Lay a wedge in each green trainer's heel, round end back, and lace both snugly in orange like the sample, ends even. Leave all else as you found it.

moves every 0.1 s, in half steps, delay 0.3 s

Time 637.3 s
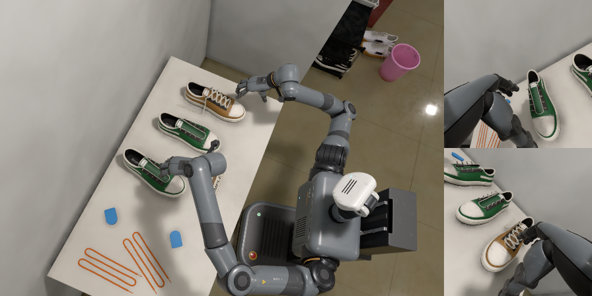C569 R568819428500600500402500519096t517487622i529606624m506607625r482607621e667817412 L495797337500600501598500481096t517513622i529394623m506393625r482393621e539764246

hold
R500496500 L500496500
R500484500e500486500 L500486500e500486500
R500470500e502470499 L500470500e500470500
R502458499e500460500 L502458499e500458500
R502450499e497456503 L501448497e501454502
R500450500e497456503 L499450498e501456502
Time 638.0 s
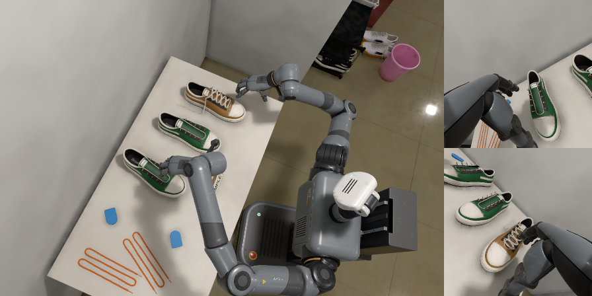C569 R568815428500600500402500519096t517487622i529606624m506607625r482607621e667814412 L495794337500600501598500481096t517513622i529394623m506393625r482393621e539761246

R500456500e498458501 L500456500e500458500
R500460500e500458500 L500462500e500460500
R499462498e500460500 L500462500e500460500
R500462500e500460500 L500460500e500460500
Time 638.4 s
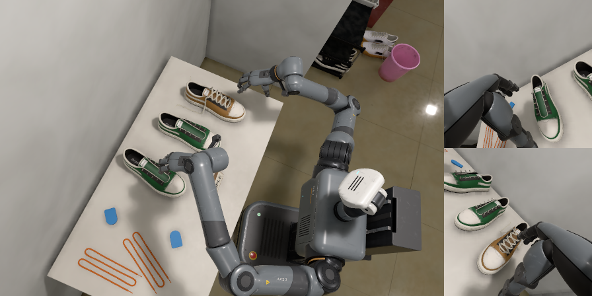C569 R568805428500600500402500519096t517487622i529606624m506607625r482607621e667805412 L495783337500600501598500481096t517513622i529394623m506393625r482393621e539751246

R500458500e500460500 L500458500e500460500
R500460500e500460500 L500462500e500462500
R500462500e500462500 L500462500e500462500
R500464500e502462499 L500464500e500462500
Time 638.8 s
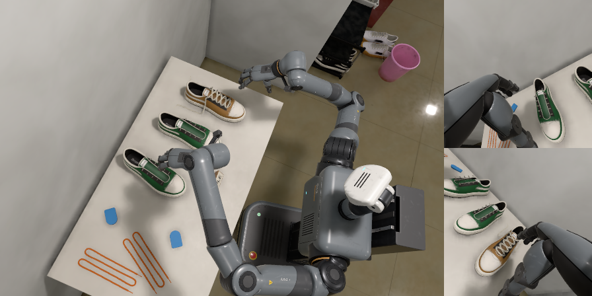C569 R568796428500600500402500519096t517487622i529606624m506607625r482607621e667796412 L495775337500600501598500481096t517513622i529394623m506393625r482393621e539742246

R500466500e501462497 L502464499e499462498
R502474499e505466496 L502474499e499466496
R501486497e505480496 L499486498
hold
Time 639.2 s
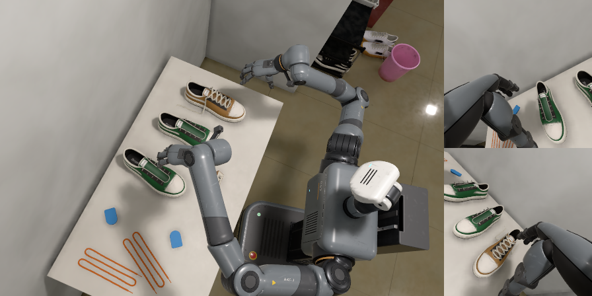C569 R568788428500600500402500519096t517487622i529606624m506607625r482607621e667787412 L495767337500600501598500481096t517513622i529394623m506393625r482393621e539734246

R498500501
hold
R500498500
hold
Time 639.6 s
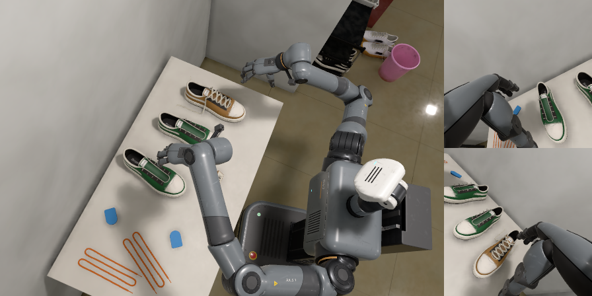C569 R568787428500600500402500519096t517487622i529606623m506607625r482607621e667785412 L495765337500600501598500481096t517513622i529394623m506393625r482393621e539731246

Lm500504500
Lm500524498r501516502
Lm500550481r504543493
Li500501500m500556457r505562466
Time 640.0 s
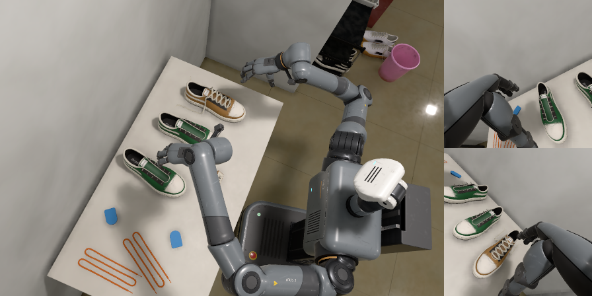C569 R568786428500600500402500519096t517487622i529606623m506607625r482607621e667785412 L495765337500600501598500481096t517513622i529394623m506394625r482393621e539731246

Lm500536457r503549448
Lm500514472r501524457
Lm500503491r500505479
L500500500m500502494r500501493
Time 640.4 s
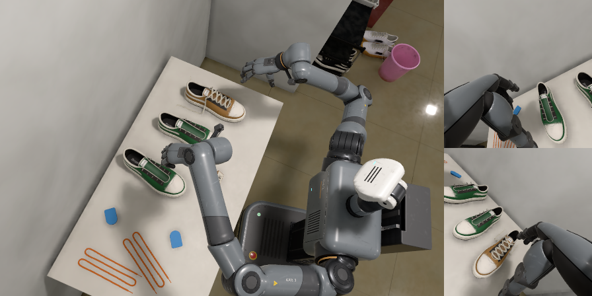C569 R568786428500600500402500519096t517487622i529606623m506607625r482607621e667785412 L495765337500600501598500481072t517513622i529395624m506453588r487455592e539731246

Lm500501496r500500495
Rm500496500
Rm500476498r501485501
Rm500450481r504457493
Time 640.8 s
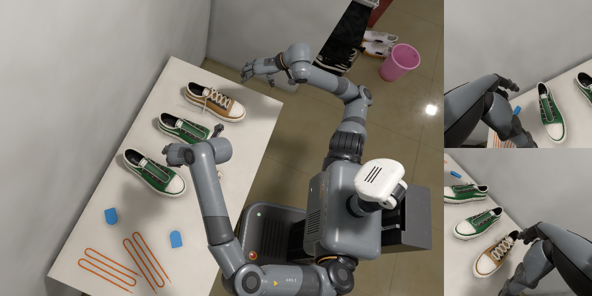C569 R568786428500600500402500519096t517487622i529606624m506607625r482607621e667785412 L495765337500600501598500481071t517513622i529395624m506456576r487460569e539731246

Ri500499500m500444457r505438466
Rm500464457r503450449
Rm500486472r501476457
Rm500497491
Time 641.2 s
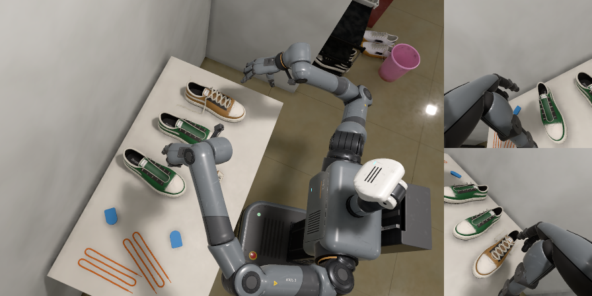C569 R568786428500600500402500519078t517487622i529606624m506558607r486564613e667785412 L495765337500600501598500481071t517513622i529395624m506456575r487460567e539731246

Rm500498494r500499493
Rm500499496r500500495 L501500497t500498500i499504501
L505516468498486501500t500493502i499512502
L509534430496470500500t500488502i498516501
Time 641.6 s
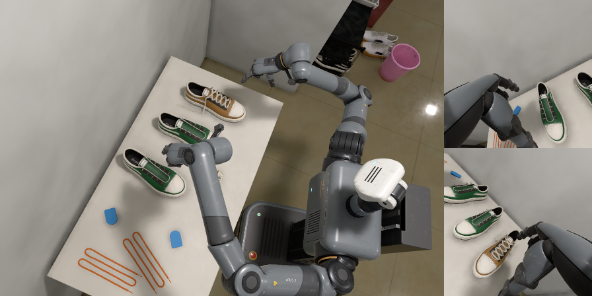C569 R568786428500600500402500519071t517487622i529605624m506544577r487540570e667785412 L495765337500600501598500481070t517513622i529395624m506456575r487460567e539731246

L511542408495462498500t500486501i499514500
L512544403495462498500i500504500
L512546403493460498500t500495499i500503500
L511546406493460498500t500496498
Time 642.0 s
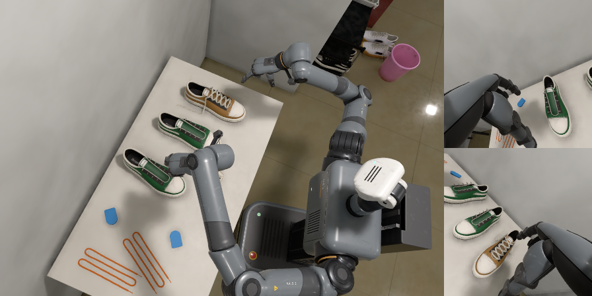C569 R568787428500600500402500519071t517487622i529605624m506544575r487540567e667785412 L496771325500600498600500499052t517503625i527411625m506456575r487460567e539732238

L511546408493460498500t500498501i499509500m500500499
L513546405493460498500t500499500i500501500m500500499
L512546403493460498500t500499500m500499500
L511546406493462498500m500500501
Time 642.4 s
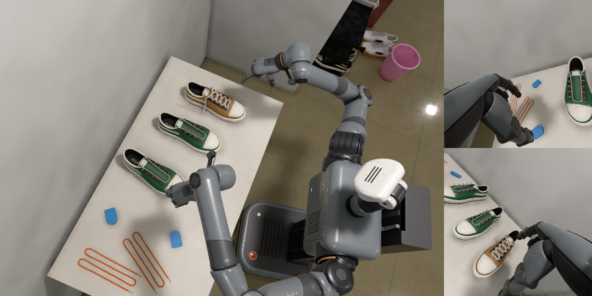C569 R568786428500600500402500519071t517487622i529605624m506544575r487540567e667785412 L499782302502600494595500532042t517495624i527417625m506456575r487460567e541733226

L511546406492462497500
L511546406492460497500e519498460
L511546408493460498500
L512542410493462498500
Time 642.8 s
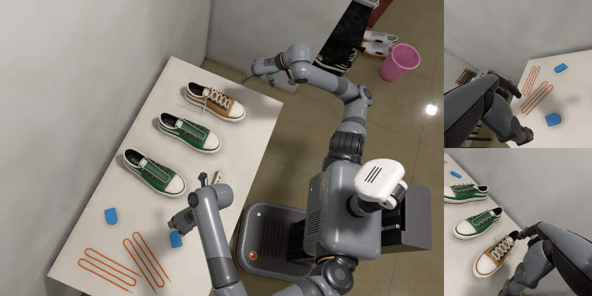C569 R568786428500600500402500519071t517487622i529605624m506544575r487540567e667785412 L502792281506599491581500558042t517494624i527414625m506456575r487460567e544736216

L508530437495474498500
L503512475
hold
L501498504500500500500
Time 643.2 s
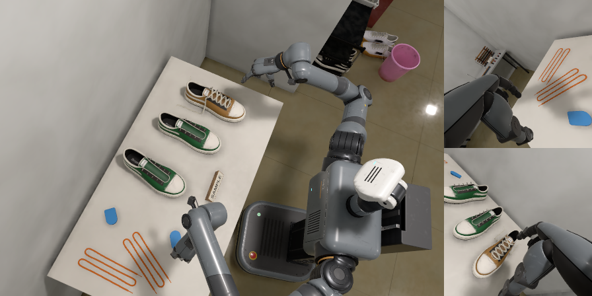C569 R568786428500600500402500519071t517487622i529605624m506544575r487540567e667785412 L504800265509599489567502575042t517494624i527414625m506456575r487460567e548737208

hold
hold
R497498499
R491498499503500503500
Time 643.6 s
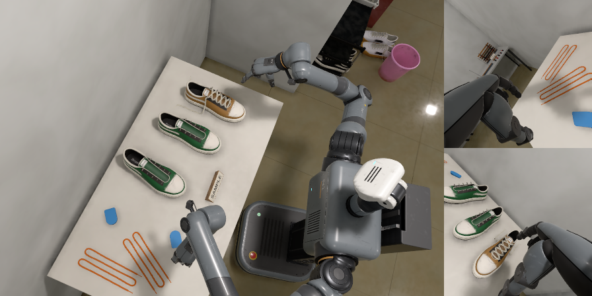C569 R568787428500600500402500519071t517487622i529605624m506544575r487540567e667785412 L504800265509599489566502575042t517494624i527414625m506456575r487460567e548737208

R480496499507498506500
R471492498507496508500
R460490496511496511500
R448486494517496515500
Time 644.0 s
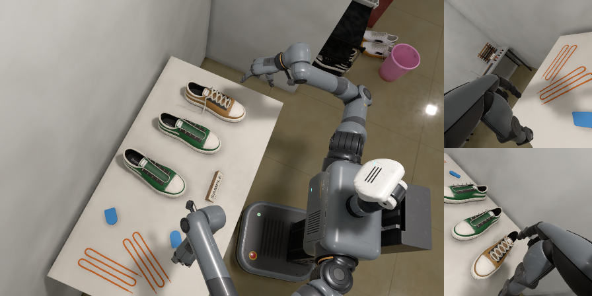C569 R565786428497600503402497518071t517487622i529605624m506544575r487540567e667784412 L504800265509599489566502575042t517494624i527414625m506456575r487460567e548737208

R438482490520492518500
R429476483521488522500
R424472476525486525500e476480516
R421466466529482530500e472476515
